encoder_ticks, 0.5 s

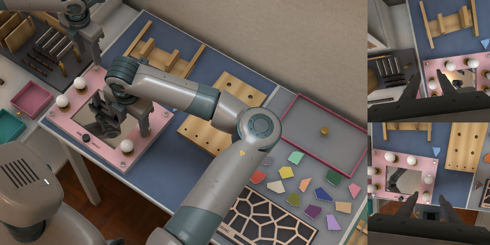R joints 92 10 -81 113 95 -97 109, 458 56 935, 0 1 -100, -9 -100 -1, 68. L joints 116 47 -122 103 104 -75 43, 601 314 909, 0 0 -100, -10 -100 0, 52. Torso joints 614. Base. Camera -43 -431 2226, 40 25 -88, 51 -86 -2
3092,2159,1124,3328,3123,941,3284,68,3369,2588,661,3219,3235,1196,2539,52,614,0,0,2048

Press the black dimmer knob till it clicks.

3109,2242,1147,3342,3155,918,3220,71,3368,2588,660,3219,3234,1197,2538,52,615,0,0,2048
